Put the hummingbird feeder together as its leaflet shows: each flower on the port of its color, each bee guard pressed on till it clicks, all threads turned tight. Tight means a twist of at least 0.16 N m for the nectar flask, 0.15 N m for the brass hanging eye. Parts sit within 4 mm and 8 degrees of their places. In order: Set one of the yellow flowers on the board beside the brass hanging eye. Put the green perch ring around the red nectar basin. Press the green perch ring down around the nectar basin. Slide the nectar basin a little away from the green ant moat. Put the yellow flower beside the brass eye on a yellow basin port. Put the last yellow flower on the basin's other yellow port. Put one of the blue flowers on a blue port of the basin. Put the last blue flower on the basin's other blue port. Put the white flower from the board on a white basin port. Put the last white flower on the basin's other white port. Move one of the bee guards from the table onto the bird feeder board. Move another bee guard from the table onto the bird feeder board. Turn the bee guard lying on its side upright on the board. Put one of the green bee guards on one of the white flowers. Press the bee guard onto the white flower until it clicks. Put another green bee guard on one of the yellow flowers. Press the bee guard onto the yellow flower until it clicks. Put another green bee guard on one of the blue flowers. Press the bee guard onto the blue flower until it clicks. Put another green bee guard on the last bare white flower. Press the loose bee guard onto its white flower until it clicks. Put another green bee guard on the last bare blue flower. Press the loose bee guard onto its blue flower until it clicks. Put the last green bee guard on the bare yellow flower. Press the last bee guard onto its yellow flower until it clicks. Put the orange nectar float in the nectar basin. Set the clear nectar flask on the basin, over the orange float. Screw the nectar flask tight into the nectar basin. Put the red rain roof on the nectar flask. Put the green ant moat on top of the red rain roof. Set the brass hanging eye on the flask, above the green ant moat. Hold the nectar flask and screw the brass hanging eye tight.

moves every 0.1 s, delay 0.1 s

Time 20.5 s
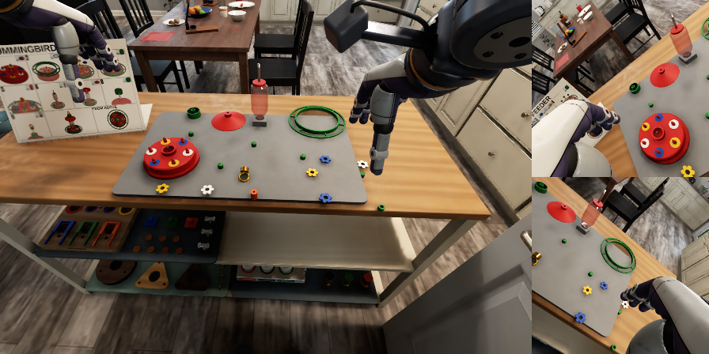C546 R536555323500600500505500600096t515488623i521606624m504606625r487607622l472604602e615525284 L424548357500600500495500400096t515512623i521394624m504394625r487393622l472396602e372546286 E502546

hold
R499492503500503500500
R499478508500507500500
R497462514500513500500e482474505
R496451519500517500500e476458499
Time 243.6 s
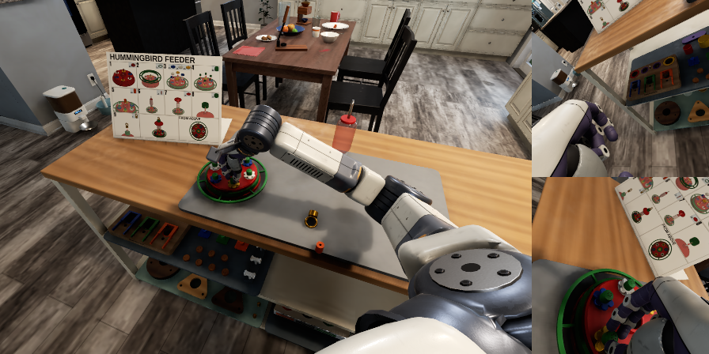C543 R477615372500600500436500576006t515535624i524556625m506556626r490540565l479539559e566598332 L372617268499600509513509401023t517480606i516427608m506456574r490460566l479461559e375553159 E467544

R500503500i499496499m500496498r500501498l500500498
R500505500t500504499m500495497
R500508500
R500511500i500498500r500500499
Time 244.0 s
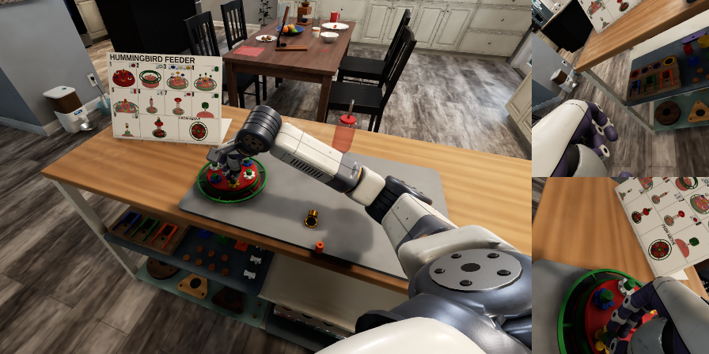C543 R476615372500600500436500576002t515538624i523554625m506557625r490541563l478539557e566598332 L372617268499600509513509401023t517480606i516427608m506456574r490460566l479461559e375553159 E467544

R500514500t500505499m500495498
R500514500
Rt501506499i499498499m500496499
hold
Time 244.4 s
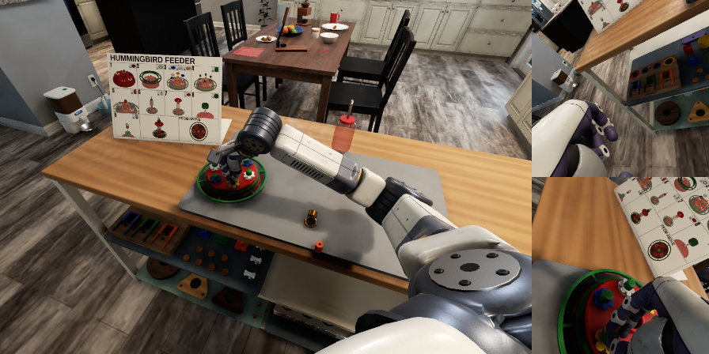C543 R476616373499600501436499577002t515538624i523553625m506557625r490541562l478539557e566598332 L372617268499600509513509401023t517480606i516427608m506456574r490460566l479461559e374553160 E467544

hold
R500507500t501503499i500499500m500498499
R500501500t501500500i501500500m500500499
R500500501t500497500i500502500m500502499
R500501500t500495500i500504500m500504500
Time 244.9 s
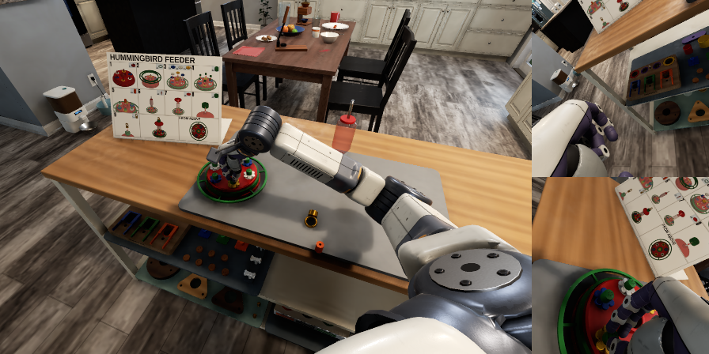C543 R477615372500600500436500577003t515538624i524554625m506557625r490541562l478539557e566598332 L372617268499600509513509401023t517480606i516427608m506456574r490460566l479461559e375553159 E467544

R500505500t500493500i500509500m500506500r500500501l500500501
R500507500t500492500i500510500r500500502l500500502
R500506500i500509500m500502500
Rt500499501i500503501r500500502
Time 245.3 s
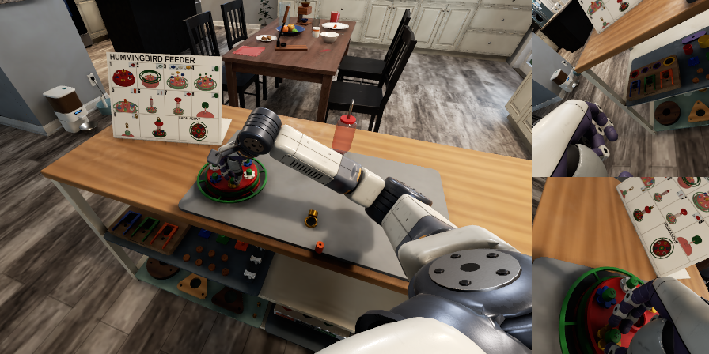C543 R476617372500600500436500576018t515530624i524563625m506563625r490541564l478539558e566598331 L372617268499600509513509401023t517480606i516427608m506456574r490460566l479461559e375553159 E467544

Ri500499501l501500501
hold
Rr500499501
R500500501t500506500i500494500m500495500
Rt500506500i500494500
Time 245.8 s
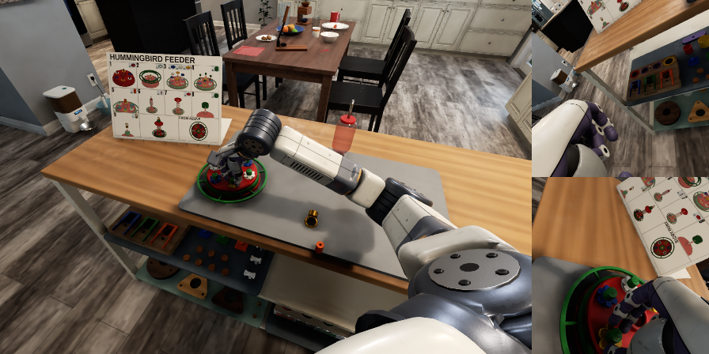C543 R477617372500600500436500576018t515530625i524564626m506563625r490541565l479539559e567598331 L372617268499600509513509401023t517480606i516427608m506456574r490460566l479461559e375553159 E467544

Rt500506499i500493499m500495500
Rt500501499i500493499m500499500
Rt501508498i499496499m500497499
Rt501514496i498494498m500495497r500500497l500500498
Rt502520494i498493497m499493497
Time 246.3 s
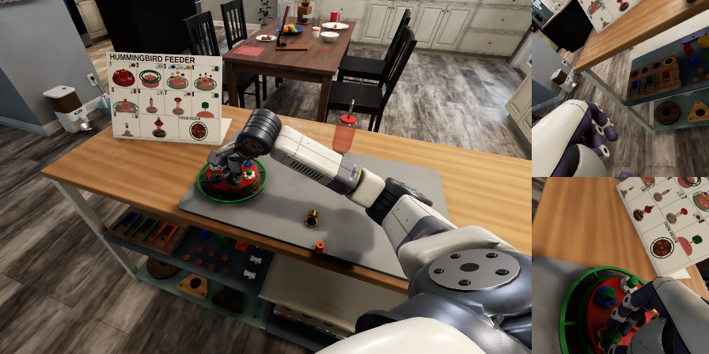C543 R477617372500600500436500576011t515532625i525558626m506559626r490540566l479539559e567598331 L372617268499600509513509401023t517480606i516427608m506456574r490460566l479461559e375553159 E467544

Rr500500497l501500497
R500499500i498491497r500500497l501501497
R500496500m500493497r500500497
R500495500r500500497l500500498
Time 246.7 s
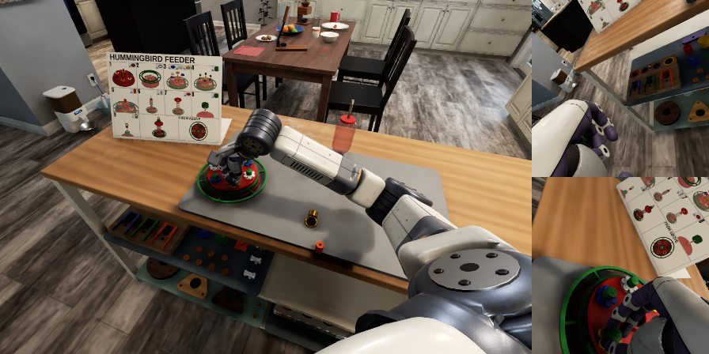C543 R477617372500600500436500576009t515534625i524558626m505557625r490540562l479539556e567598331 L372617268499600509513509401023t517480606i516427608m506456574r490460566l479461559e375553159 E467544

Ri498490496r500500497l500500498
hold
Rt501516494r500501497l500501498
hold
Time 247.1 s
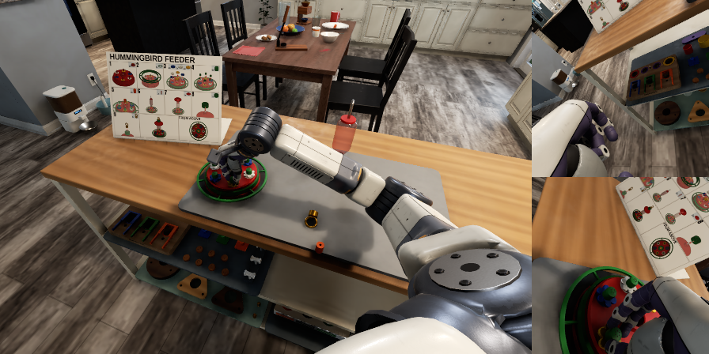C544 R477616372500600500436500577009t515535625i524559626m506558625r490540559l479540553e567598331 L372617268499600509513509401023t517480606i516427608m506456574r490460566l479461559e375553159 E467544

hold
R500500500t501512496i499492497m500495497
R500501500t500504499i500497499m500498499
R500502500t500499500i500501500m500501500r500500501
R500500500t500497500i499504500m500504500
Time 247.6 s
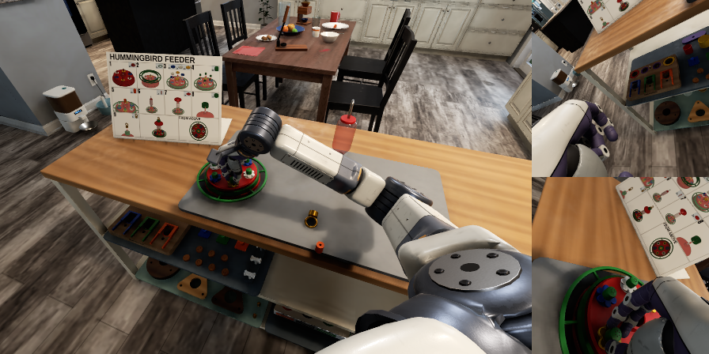C543 R477616372500600500436500576009t515534624i525559626m506558625r490541557l479541552e567598331 L372617268499600509513509401023t517480606i516427608m506456574r490460566l479461559e375553159 E467544

R500489499t500496500i500506500m500505500
R504478497500498500500t500492499i499510499m500510500r500500502l500499502
R518477485500492500500t500493500i500507500l500499505
R535484473500486500500t500496500i500503500m500505500r499501505l500499505e545483491
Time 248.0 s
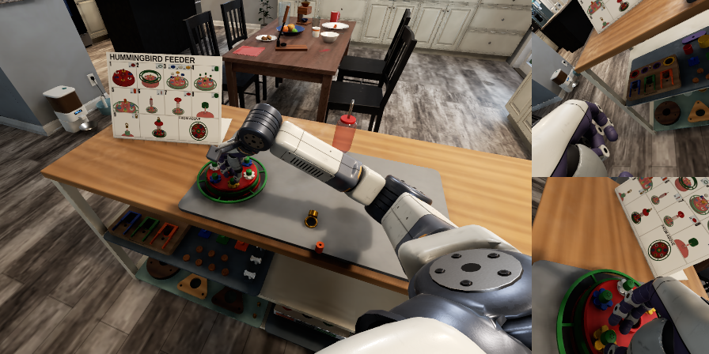C543 R477613372500600500435500576020t515529625i524565626m506563625r491541558l479540553e567597332 L372617268499600509513509401023t517480606i516427608m506456574r490460566l479461559e375553159 E467544

R547491463500481500500r499500504
R551494460500480500500i500499500l501499502
R551497458500479500500m501500500r500500502l500500502
R549499459500479500500r500500502
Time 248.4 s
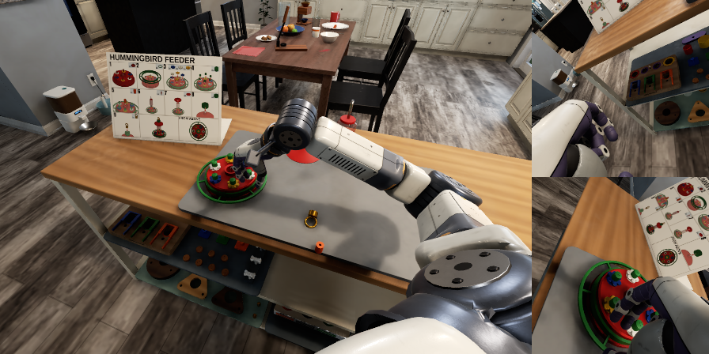C543 R492608360500600500420499560028t515525625i524568626m506568625r490541563l479539558e587589326 L372617268499600509513509401023t517480606i516427608m506456574r490460566l479461559e374553159 E467544

R540500467499483500500r500500502l500500501
R529500475499487500500r500500502
R522501481499490500500e524410484
R520502482499490499500r500500501e512401485
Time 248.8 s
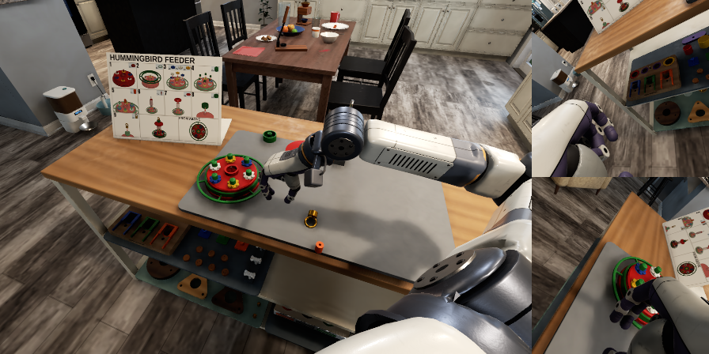C543 R508608347499600501409499541028t515525625i524568626m507568625r490540565l478539559e609566315 L372617268499600509513509401023t517480606i516427608m506456574r490460566l479461559e374553159 E467544

R524502481499490500500e505410479
R533504472499486500500e503423469
R542505468500484501500e508443458
R542508469500484500500
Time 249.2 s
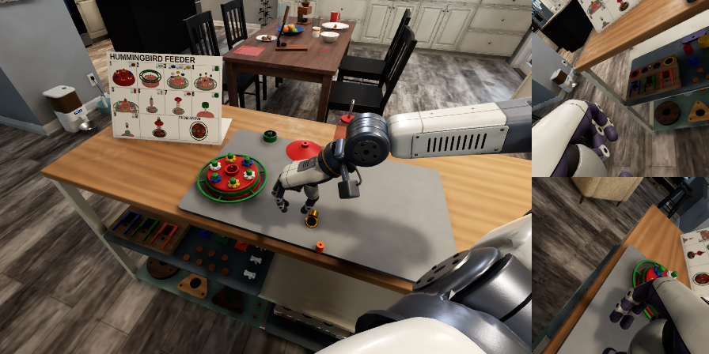C544 R517609338500600500403500526028t515525625i524568626m507568625r490540566l478539559e613531306 L373617268499600509513509401023t517480606i516427608m506456574r490460566l479461559e375553159 E467544

R534510474500487500500
R519508484499492500500
R508504494499496500500
hold
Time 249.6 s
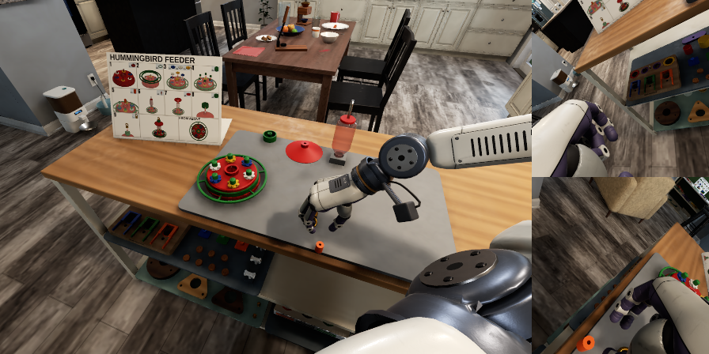C543 R530612328500600501400500509028t515525625i524568626m507568625r490540566l478539559e616523294 L372617268499600509513509401023t517480606i516427608m506456574r490460566l479461559e374553159 E467544

hold
R499502499
R499511496500498500500
R499521494500497500500
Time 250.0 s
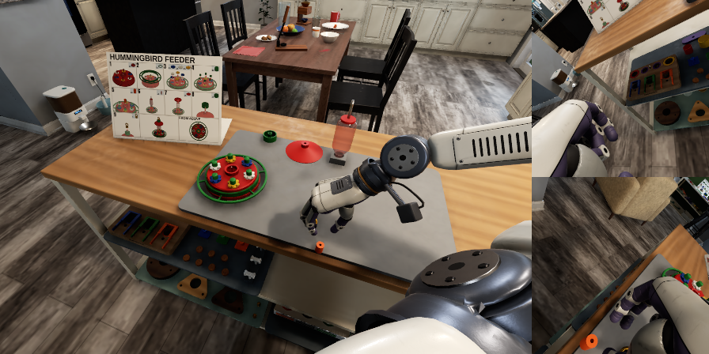C543 R530612327500600500400500508028t515525625i524568626m507568625r490540566l478539559e616523293 L372617268499600509513509401023t517480606i516427608m506456574r490460566l479461559e375553159 E467544

R499527495500497500500
R500527498
R500523499
R500517499
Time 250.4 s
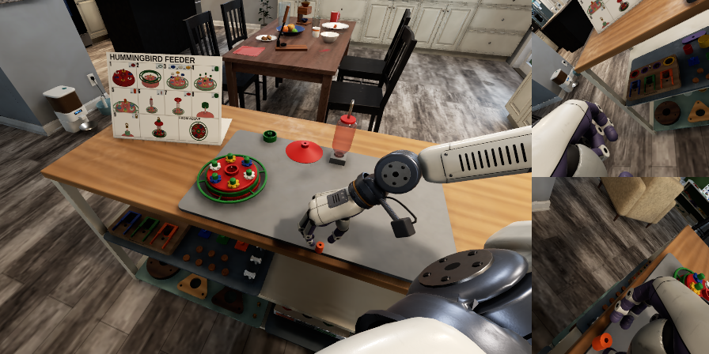C543 R530621326500600500400500505028t515525625i524568626m507568625r490540566l478539559e616527298 L372617268499600509513509401023t517480606i516427608m506456574r490460566l479461559e375553159 E467544

R500510500
R500504500
hold
hold
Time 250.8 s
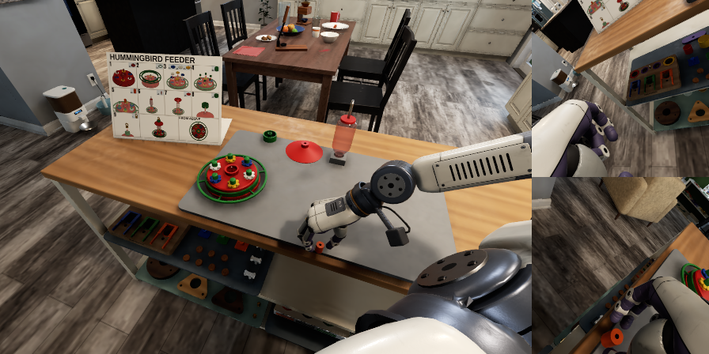C543 R530626326500600500400500505028t515525625i524568626m507568625r490540566l478539559e615530301 L372617268499600509513509401023t517480606i516427608m506456574r490460566l479461559e375553159 E467544

hold
Rt500506500i500494500m500496500
hold
Ri500494500m500496501
Rt500505500i500494500m500496501
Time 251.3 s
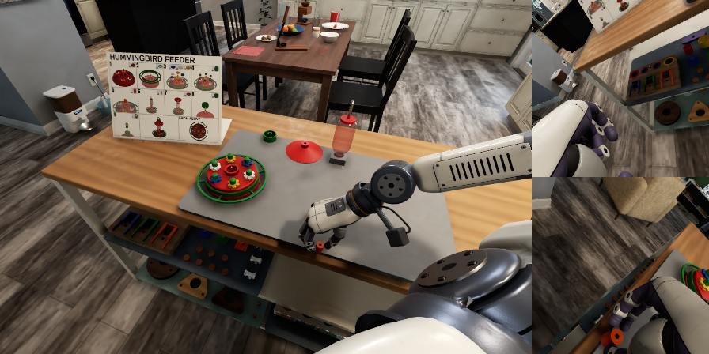C543 R530626326500600500400500505019t515530625i524563626m507565625r490540566l478539559e615530301 L372617268499600509513509401023t517480606i516427608m506456574r490460566l479461559e375553159 E467544

Rt500505500i500494500m500495500
Rt500505500i500494500m500494500
Rt500500499i499499499m500494499
Ri499500499m500494500
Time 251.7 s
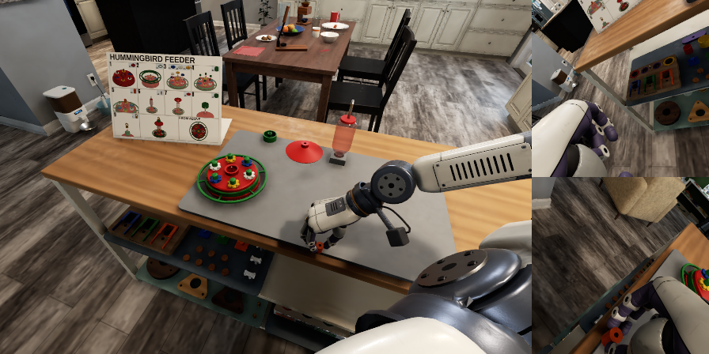C543 R530626326500600500400500505012t514532625i524559626m507559626r490540566l478539559e615530301 L372617268499600509513509401023t517480606i516427608m506456574r490460566l479461559e375553159 E467544

Rt501506499i499495499m500499499
Rt501512498i499493499m499499499r500500498l501500499
Rr500500497l501500497
Rt501511497m499497498
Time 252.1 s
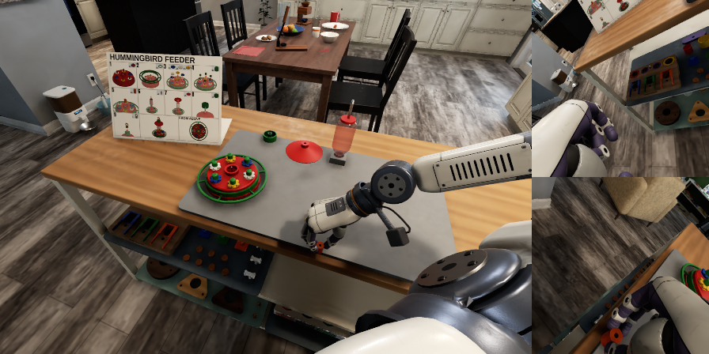C543 R530626326500600500400500505010t514533625i524558626m506559626r490540565l479539559e615530301 L372617268499600509513509401023t517480606i516427608m506456574r490460566l479461559e375553159 E467544

R499496501i499493498m500496498r500500497l501500497
R498489503t502510497r500500497l501501497
R490481511500504500500
R477477524500509500500t501511497r500500497l500500498
